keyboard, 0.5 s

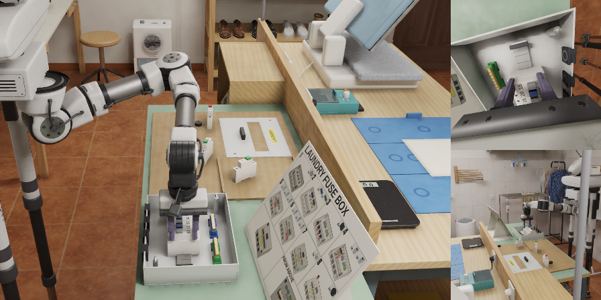R -70 809 983, 1 100 0, -99 1 -10, 44. Base. Camera 881, 2 50 87, 100 -4 0

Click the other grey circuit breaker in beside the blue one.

> f13 x10
